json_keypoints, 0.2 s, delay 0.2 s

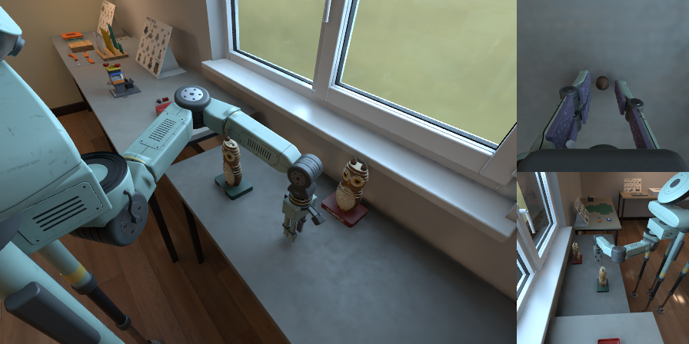R 622 -196 32, 0 0 -100, 99 -16 0, 32. Base. Camera 186 -438 697, 55 51 -66, 68 -73 1
{"arm": {"points": [622.4, -195.7, 151.7, 596.3, -191.6, 31.8, 647.8, -200.0, 31.7]}, "base": [0.0, 0.0, 0.000]}

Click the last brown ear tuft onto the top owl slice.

{"arm": {"points": [622.0, -195.4, 138.1, 608.0, -193.2, 18.2, 635.3, -197.7, 18.1]}, "base": [-0.1, -0.1, 0.000]}
